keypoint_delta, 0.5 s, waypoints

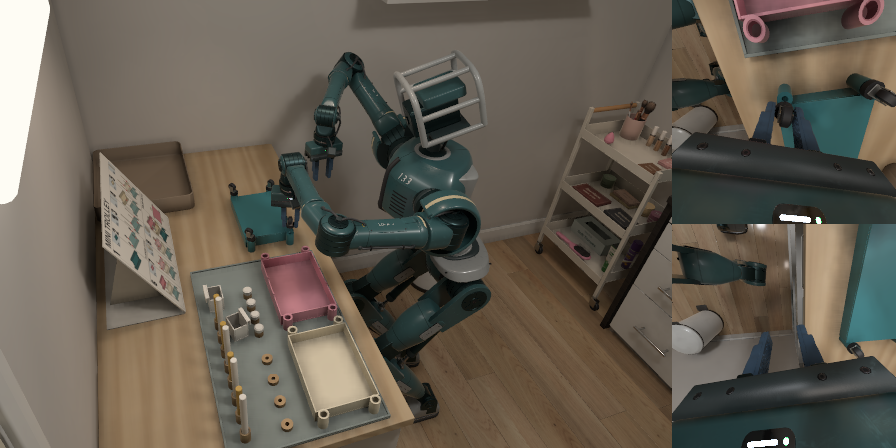R 15 919 1437, -1 100 0, -88 -1 -47, 36. L -74 975 1249, -1 100 2, -100 -1 2, 25. Base. Camera 1049, 4 61 79, 100 -7 0

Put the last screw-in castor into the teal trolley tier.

R499500500501500499501500499 L500509493524500499475500500 B500500500
